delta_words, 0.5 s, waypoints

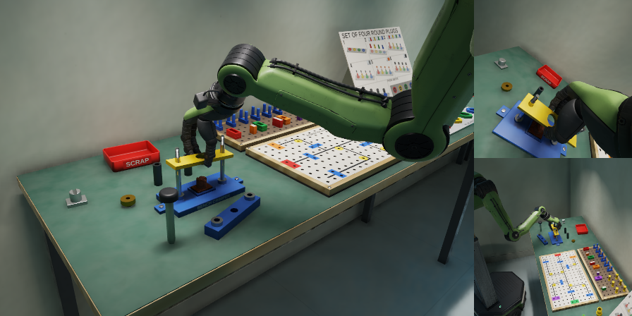R -65 322 693, 0 100 3, -63 -2 78, 30, tips 15 24 124, 24 69 125, 7 70 125, -10 42 56. Base. Camera 1174, 1 42 91, 100 -2 0

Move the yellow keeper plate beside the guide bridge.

R up 14 near 1 tipaway 1 close 15t504534487i497482494m498485494r500501499 B500500500
